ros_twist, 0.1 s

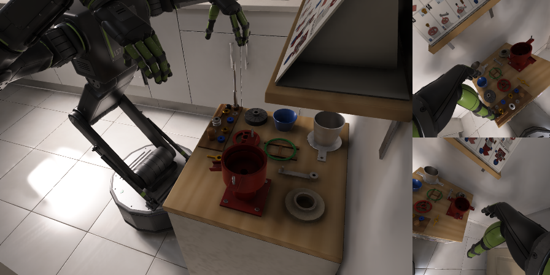R 466 -239 394, 0 0 -100, 100 0 0, 96, tips 15 -12 123, 21 106 124, 4 106 125, -13 107 122, -28 104 102. L 461 82 324, 0 -18 -98, -100 0 0, 96, tips 15 12 123, 21 -106 124, 4 -106 125, -13 -107 122, -28 -104 102. Base. Camera 916 -605 686, -47 56 -68, 82 57 -10

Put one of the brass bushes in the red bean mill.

right_twist: {linear: {x: 0.003, y: -0.011, z: -0.003}, angular: {x: 0.00, y: 0.00, z: 0.00}}
right_gripper: {position: 0.096}
right_thumb: {thumb_x: 0.000, thumb_y: 0.000, thumb_z: 0.000}
right_index: {index_x: 0.000, index_y: 0.000, index_z: 0.000}
right_middle: {middle_x: 0.000, middle_y: 0.000, middle_z: 0.000}
right_ring: {ring_x: 0.000, ring_y: 0.000, ring_z: 0.000}
right_little: {little_x: 0.000, little_y: 0.000, little_z: 0.000}
left_twist: {linear: {x: 0.003, y: -0.010, z: 0.000}, angular: {x: 0.00, y: 0.00, z: 0.00}}
left_gripper: {position: 0.096}
left_thumb: {thumb_x: 0.000, thumb_y: 0.000, thumb_z: 0.000}
left_index: {index_x: 0.000, index_y: 0.000, index_z: 0.000}
left_middle: {middle_x: 0.000, middle_y: 0.000, middle_z: 0.000}
left_ring: {ring_x: 0.000, ring_y: 0.000, ring_z: 0.000}
left_little: {little_x: 0.000, little_y: 0.000, little_z: 0.000}
cmd_vel: {linear: {x: 0.134, y: -0.268}, angular: {z: 0.29}}
